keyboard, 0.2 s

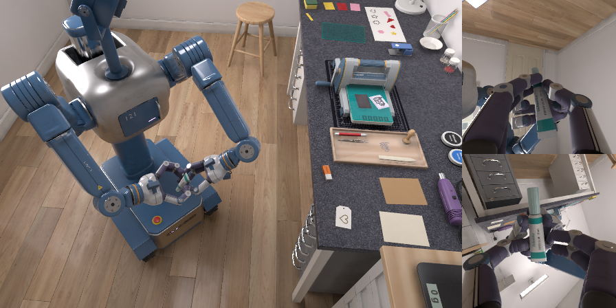R -137 853 558, 80 31 51, -43 -30 85, 34, tips 0 -26 129, 12 25 131, -12 25 131. L -143 883 558, -84 50 -22, 25 -2 -97, 5, tips 0 13 146, 12 -3 145, -12 -15 147. Camera 1002, 0 79 61, 100 0 0

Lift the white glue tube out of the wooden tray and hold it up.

R> x10 thumb 0 5 0 index 0 -6 0 middle 0 -6 0 L> x5
